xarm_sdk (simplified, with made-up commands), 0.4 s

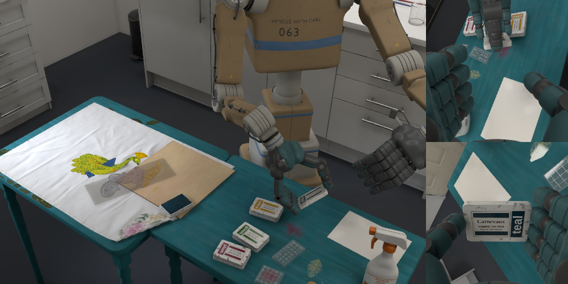R 653 -111 147, 42 52 -74, -2 -81 -58, 90, tips 0 -59 180, 43 57 184, 14 57 184, -14 57 184, -43 57 184. L 678 50 231, -6 -78 -63, -85 37 -37, 76, tips 0 52 180, 43 -50 184, 14 -50 184, -14 -50 184, -43 -50 184. Camera 1686 -539 1147, -79 11 -60, 14 99 -1
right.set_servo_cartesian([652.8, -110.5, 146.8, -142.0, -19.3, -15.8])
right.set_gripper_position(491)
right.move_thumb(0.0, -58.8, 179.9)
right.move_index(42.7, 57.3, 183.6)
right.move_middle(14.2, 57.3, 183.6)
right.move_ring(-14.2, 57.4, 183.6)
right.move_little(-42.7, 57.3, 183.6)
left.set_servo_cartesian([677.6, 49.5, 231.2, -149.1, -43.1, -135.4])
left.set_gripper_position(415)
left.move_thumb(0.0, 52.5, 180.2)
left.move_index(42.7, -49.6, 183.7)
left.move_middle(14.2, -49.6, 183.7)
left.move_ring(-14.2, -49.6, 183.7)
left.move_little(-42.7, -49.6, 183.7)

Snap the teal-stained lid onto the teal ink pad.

right.set_servo_cartesian([613.1, -202.6, 150.5, -154.4, -29.6, -5.3])
right.set_gripper_position(409)
right.move_thumb(0.0, -45.7, 179.1)
right.move_index(42.7, 50.6, 183.5)
right.move_middle(14.2, 50.6, 183.5)
right.move_ring(-14.2, 50.6, 183.5)
right.move_little(-42.7, 50.6, 183.5)
left.set_servo_cartesian([679.2, 75.6, 253.8, -149.2, -43.2, -135.5])
left.set_gripper_position(420)
left.move_thumb(0.0, 53.7, 180.2)
left.move_index(42.7, -49.7, 183.7)
left.move_middle(14.2, -49.7, 183.7)
left.move_ring(-14.2, -50.0, 183.7)
left.move_little(-42.7, -49.7, 183.7)
